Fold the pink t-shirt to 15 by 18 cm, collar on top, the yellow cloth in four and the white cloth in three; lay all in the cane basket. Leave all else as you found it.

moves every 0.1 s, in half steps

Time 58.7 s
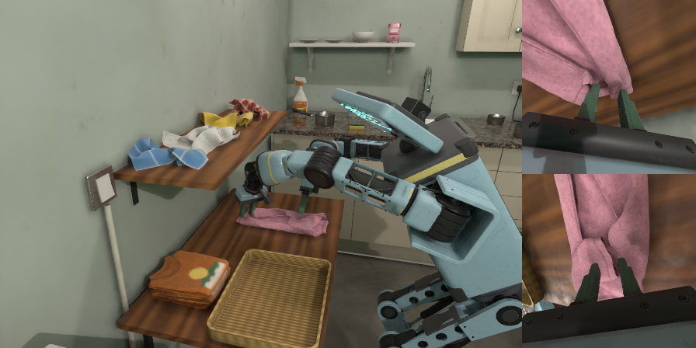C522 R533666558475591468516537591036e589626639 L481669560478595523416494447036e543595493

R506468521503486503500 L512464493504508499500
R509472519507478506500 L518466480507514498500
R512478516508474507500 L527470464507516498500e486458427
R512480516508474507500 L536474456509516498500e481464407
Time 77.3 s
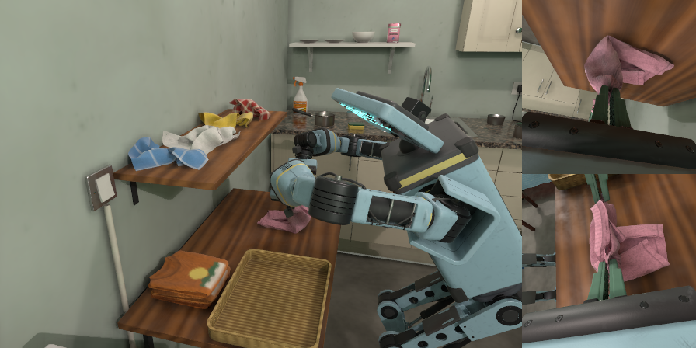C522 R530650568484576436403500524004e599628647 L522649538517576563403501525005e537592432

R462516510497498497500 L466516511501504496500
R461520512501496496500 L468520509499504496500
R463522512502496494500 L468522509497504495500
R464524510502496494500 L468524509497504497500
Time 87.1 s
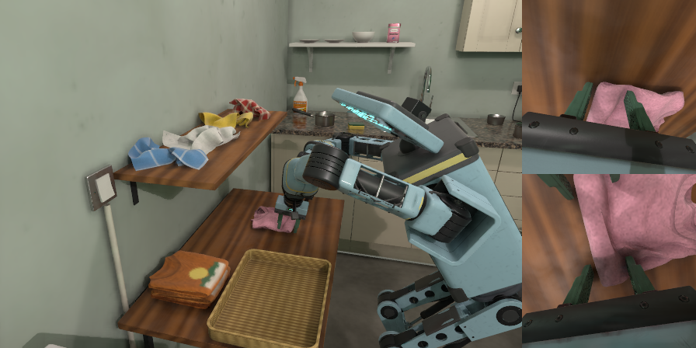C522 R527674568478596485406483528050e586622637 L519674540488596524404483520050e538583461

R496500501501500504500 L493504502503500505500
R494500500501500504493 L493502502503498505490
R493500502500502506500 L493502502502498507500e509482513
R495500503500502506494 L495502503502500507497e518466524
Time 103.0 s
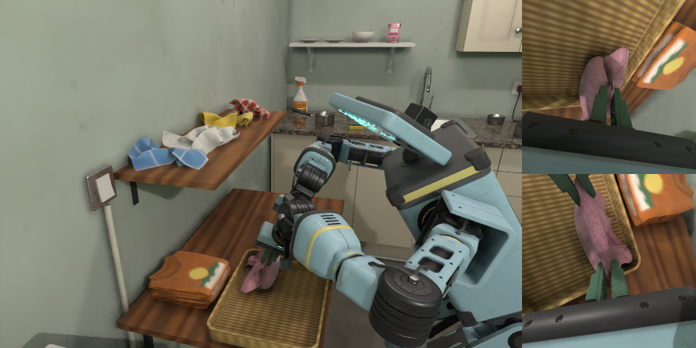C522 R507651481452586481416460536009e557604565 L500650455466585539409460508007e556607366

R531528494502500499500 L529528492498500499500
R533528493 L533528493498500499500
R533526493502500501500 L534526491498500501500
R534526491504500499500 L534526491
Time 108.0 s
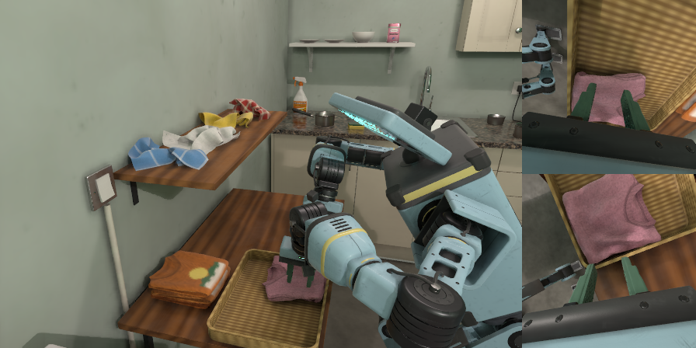C522 R535651484479594473409491541040e559608575 L520655440495598521403490523040e561608362

R491478552492512498500 L455500491487500500500
R491480552492510498500 L458504494487500502500
R493482554494510498500e522494554 L460506495487500502500
R494484557492510498500 L462510495487500500500
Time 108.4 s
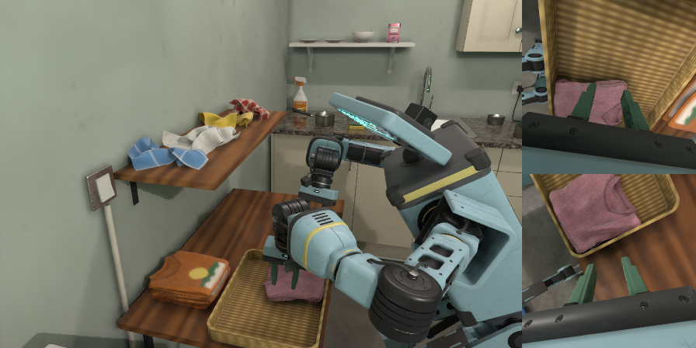C522 R533646496478592469413495549040e563608587 L510656439494599512403491524040e555606368

R496486557492510498500 L463512498489500501500
R497490553494508498500 L466516501489500501500
R497492545494508498500 L474516503489500501500
R499496533 L483512501493500502500
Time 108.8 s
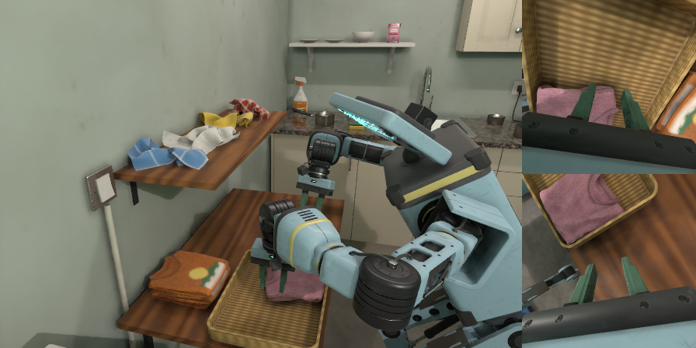C522 R533644508476591466416499555040e569609598 L503659439494600504403493524040e549605373

R500498521498502499500 L489508501496500501500
R500500508 L494504500
hold
hold
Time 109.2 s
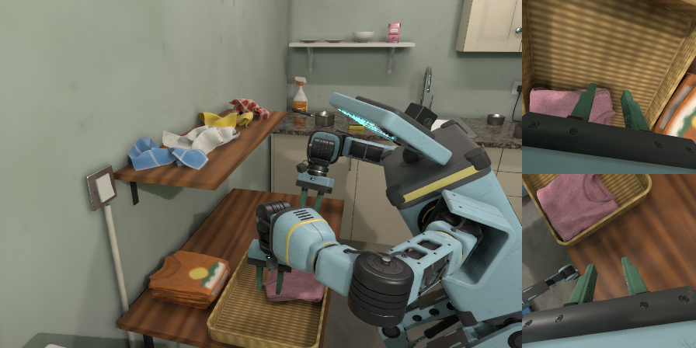C522 R532644510476591465417500556040e570610601 L502660439494600502403493525040e548605374

hold
L509502498500500500522
L518506497
L527514493499500496500
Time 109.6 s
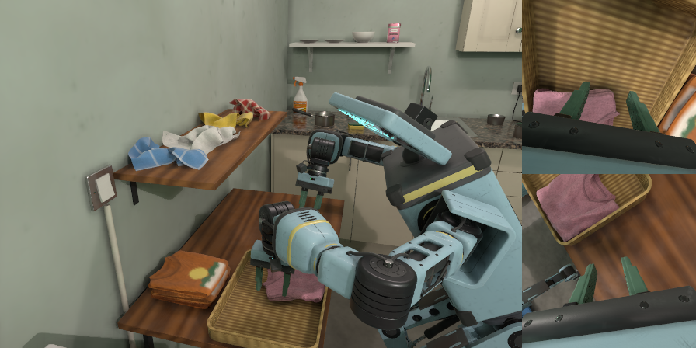C522 R533644510476591465417500556040e570610601 L504661438494600502403494525062e549605373

L535522494500500494500
L535528495500500494500
L528532498498500493500
L516534501
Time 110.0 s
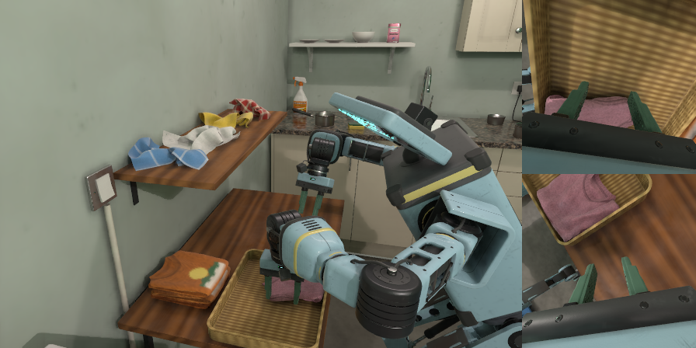C522 R533644510476591465417500556040e570610601 L511667437499600500403499525062e551608371

L506534502499500498500e497504503
L502526501
L500516500
L500508500
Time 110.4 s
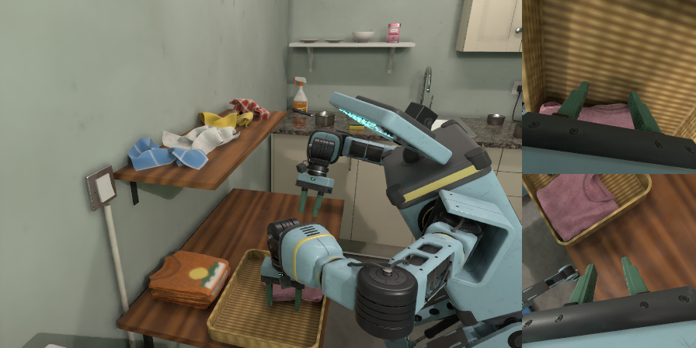C522 R533644510476591465417500556040e570610601 L511672438499600500403499525062e550609372

hold
hold
L502502501
L502504501
L500508500501500498500
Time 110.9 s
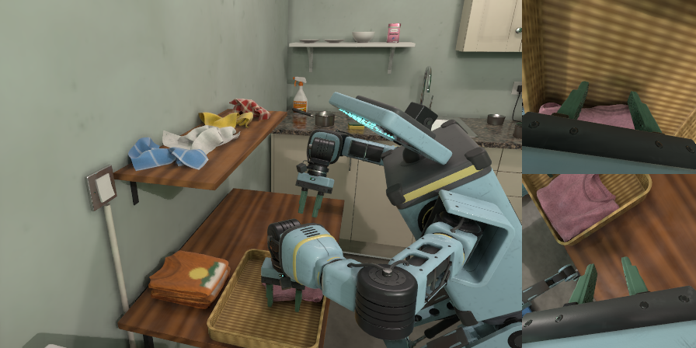C522 R533644510476591465417500556040e570610601 L511673438499600500403499525062e550609371

L500510500
L500510500
L500510500
L500510500
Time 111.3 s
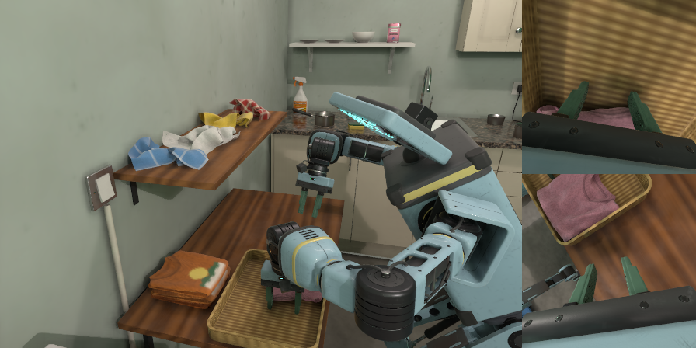C522 R533644510476591465417500556040e570610601 L511675438500600500403500525062e550610372

L500500500
hold
hold
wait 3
L499500502
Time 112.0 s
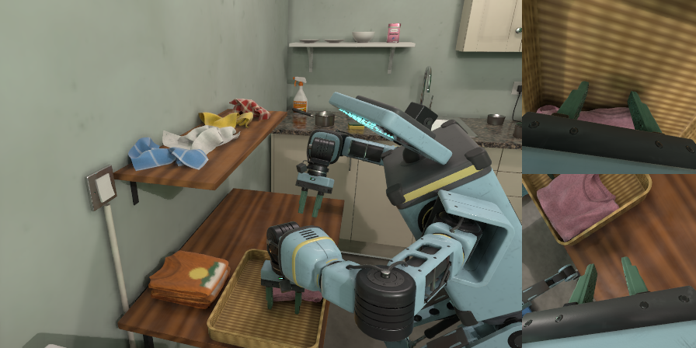C522 R533644510476591465417500556040e570610601 L511675438500600500403500525062e550610372

L501500504
L502498509
L501498511
L502498513
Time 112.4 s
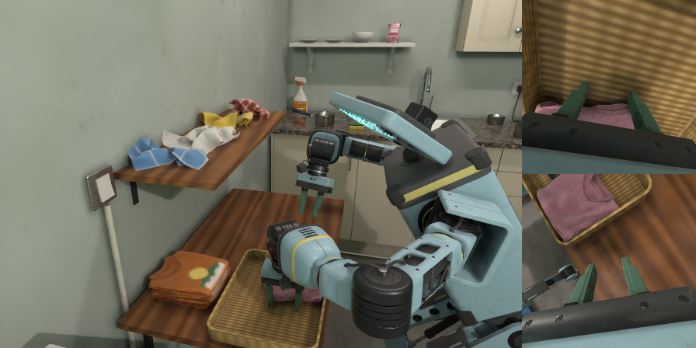C522 R533644510476591465417500556040e570610601 L512674440500600500403500525062e549610373

L504500516
L504500516
L504500516
L504500516
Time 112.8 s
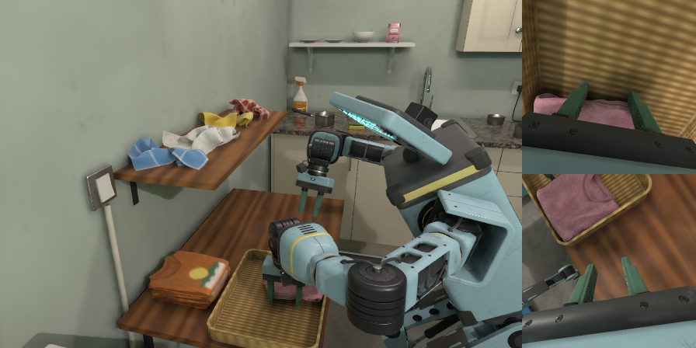C522 R533644510476591465417500556040e570610601 L512674443500600500403500525062e547610375

L504500516
L504500516
L504500516
L504500516
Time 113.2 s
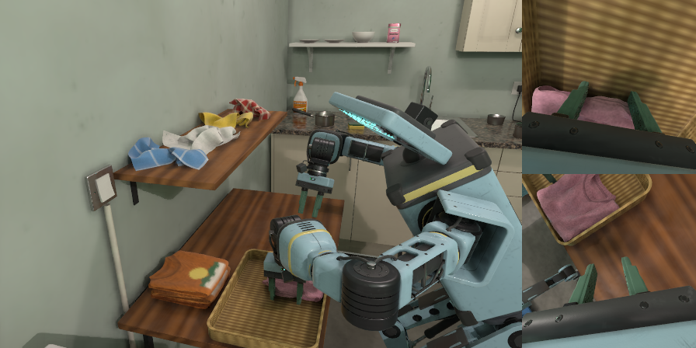C522 R533644510476591465417500556040e570610601 L513674447500600500403500525061e545609377

L504500514
L504500509
L501500504
L499500502
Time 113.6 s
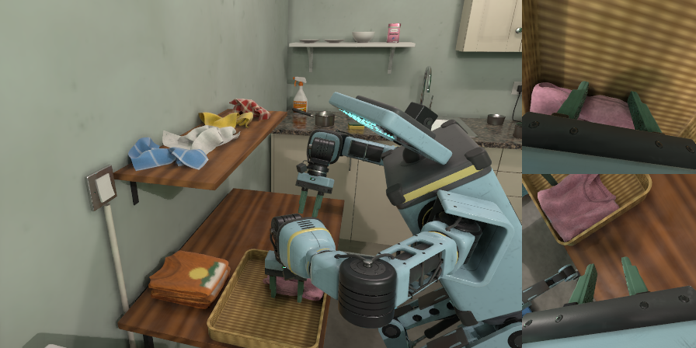C522 R533644510476591465417500556040e570610601 L514674448500600500403500525061e544609378

hold
hold
L498498493
L498496485
L496488478502502499500
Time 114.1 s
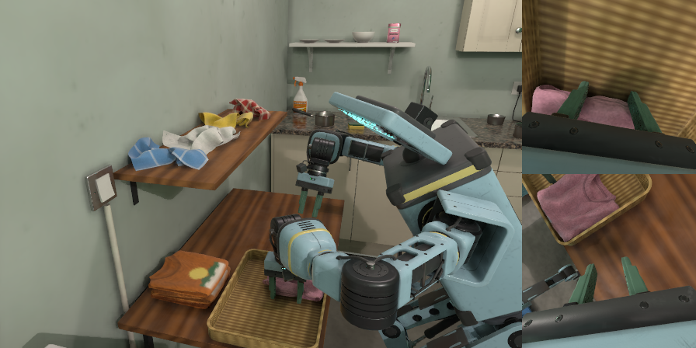C522 R532644510476591465417500556040e570610601 L513674446500600501403500525062e545609377

L495478474507506498500
L495462474511512497500
L497452474514516496500
L497448474515520498500e533488474
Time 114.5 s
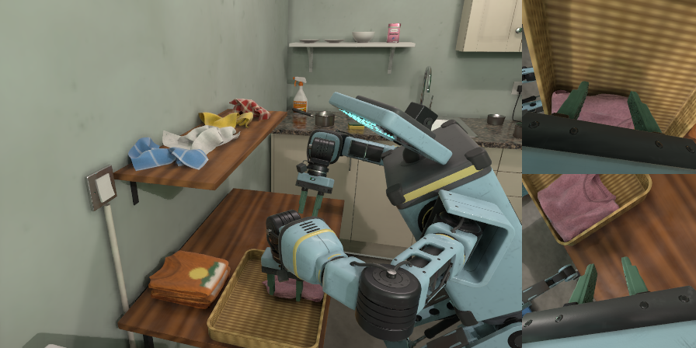C522 R533644510476591465417500556040e570610601 L512665440503600509406500534062e551609371

L496448472513522500500
L496452472510526503500
L496456470507528506500
L497456468506526508500
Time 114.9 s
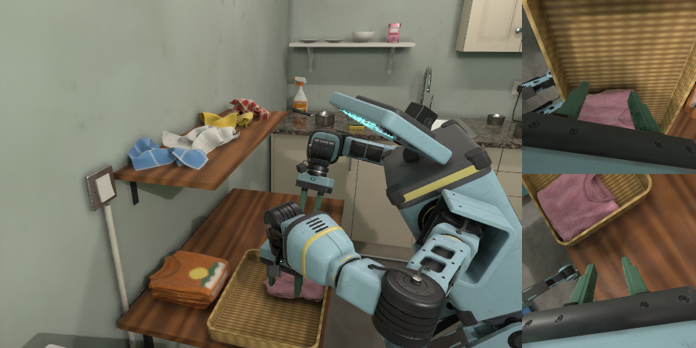C522 R532644510476591465417500556040e570610601 L512654434503599516415494552062e557607366

L499458468505526510500
L498464472504524507500
L498470477502520507500
L499480483503514505500
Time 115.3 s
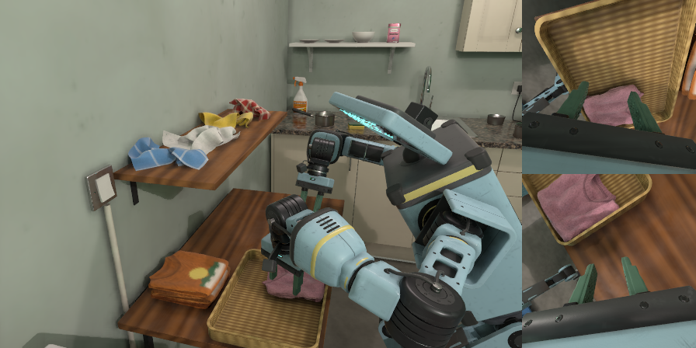C522 R532644510476591465417500556040e570610601 L511647428500598519425487565062e562607362

L501488488501510502500
L500494494
hold
hold
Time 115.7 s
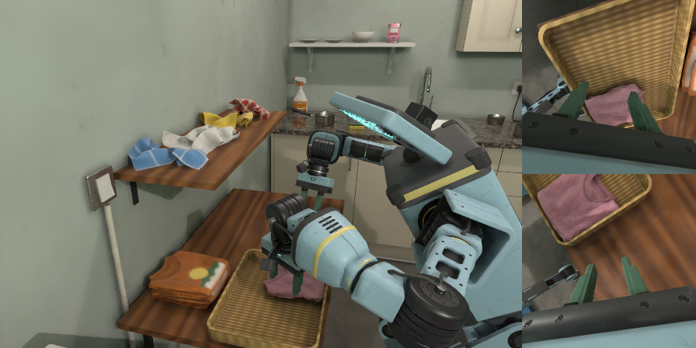C522 R532644510476591465417500556040e570610601 L511646427500598519427487567062e563607362

hold
R499494504499502502500
R500486508498506501500
R499470518494512505500
R497458526494518507500
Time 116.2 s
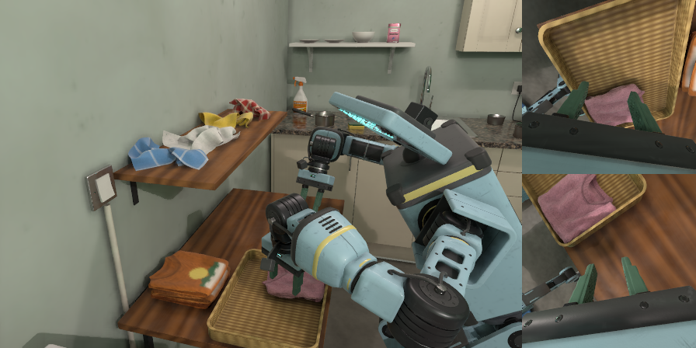C522 R532640512473589464420500560040e572608603 L511646427500598519427487567062e563607362

R497448532493522508500
R494440536493526510500
R491436537491526510500
R491436537491526510500
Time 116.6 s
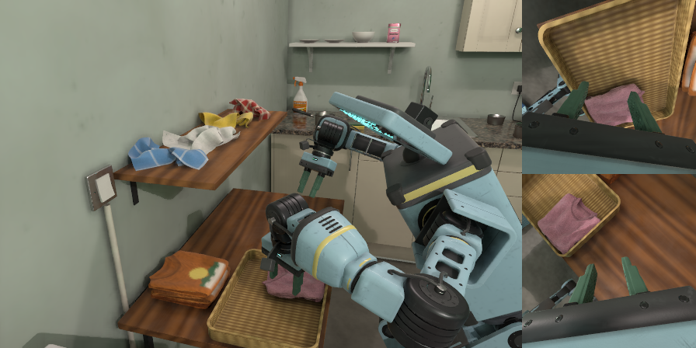C522 R531627520460585465432498573040e577603608 L511646427500598519427487567062e563607362

R491436539491526510500e529468523
R491436539491526510500
R489434536491526510500
R487432536493526508500
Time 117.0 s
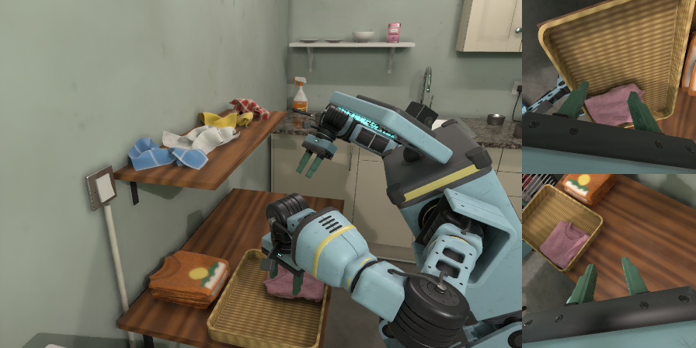C522 R529613529447579469448499586040e583597613 L511646427500598519427487567062e563607362

R487432536496528507500 L500500500
R489430538496528507500
R488428540498528508500
R486424542498530506500e517452492
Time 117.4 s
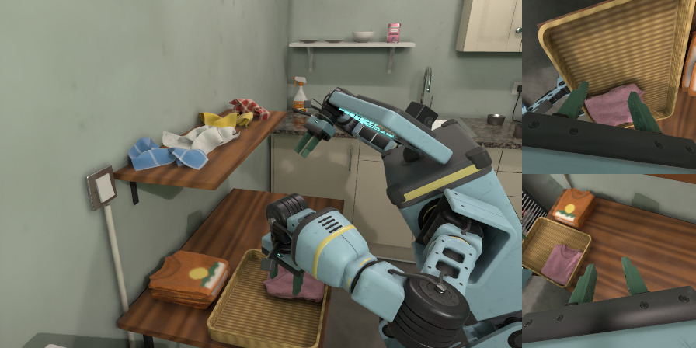C522 R527597537438575479467500594040e586590613 L511646427500598519427487567062e563607362

R486424540499530504500
R484424539499528504500
R483426539500528506500
R479428538500530506500
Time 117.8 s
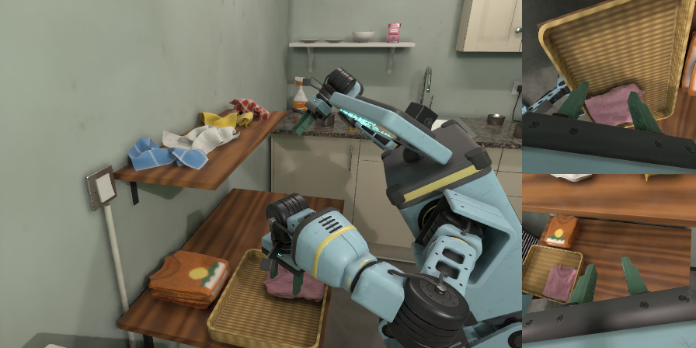C522 R523581546432573492489500599040e589580610 L511646427500598519427487567062e563607362

R475432535499530504500
R472436533499528502500
R466442532500522494500
R461446528498518485500
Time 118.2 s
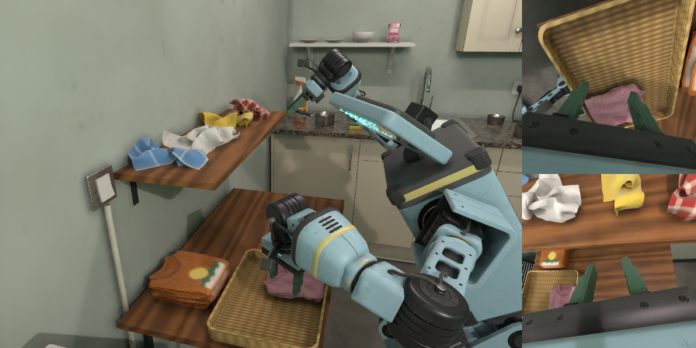C522 R517567554432573506509500600040e588572603 L511646427500598519427487567062e563607362

R453454526497514480500e484458439
R447460524497512480500
R450464523499512483500
R453472518500510487500
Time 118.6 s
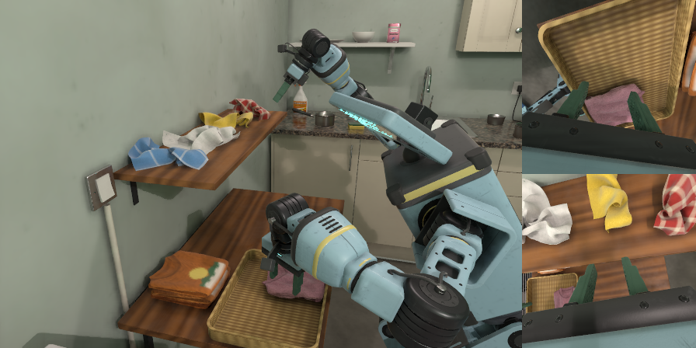C522 R507557560445583510519501598040e583564588 L511646427500598519427487567062e563607362

R458478515499508489500
R466484511498506491500
R476490505499504496500
R489494503501502498500
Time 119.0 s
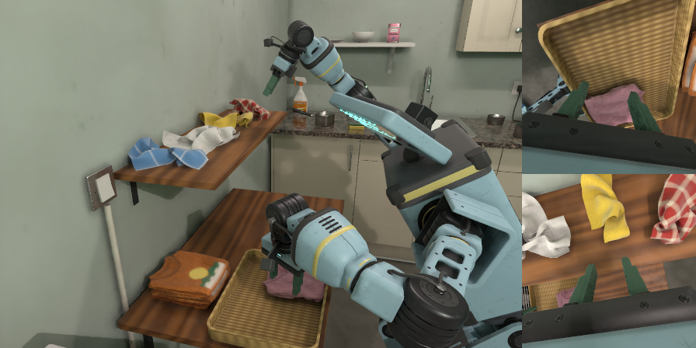C522 R500554562451587512524500597040e580560572 L511646427500598519427487567062e563607362

hold
hold
hold
R496506501499500502496
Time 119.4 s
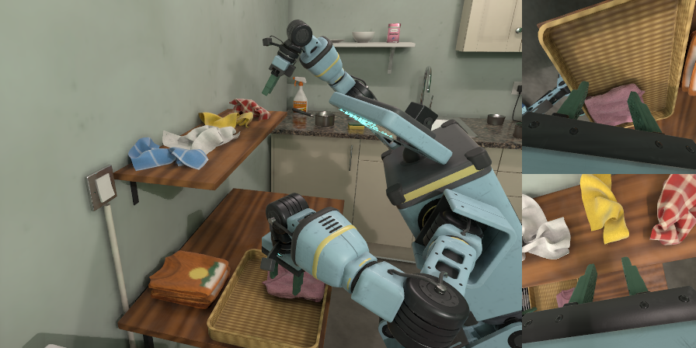C522 R500553563452587512524500597040e580559571 L511646427500598519427487567062e563607362

R492512500
R487522502
R483532501502500501500
R479538502501500502500
